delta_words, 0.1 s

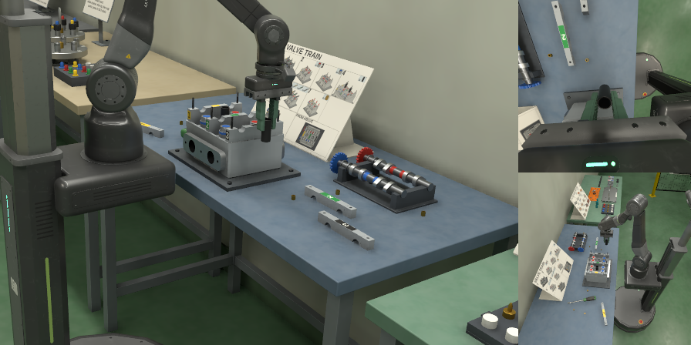R 45 506 1629, 0 100 0, -82 0 -57, 23. Base. Camera 695, 2 36 93, 100 -5 0

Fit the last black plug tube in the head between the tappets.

R left 15 up 13 away 49 tipaway 0 close 23 B500500500
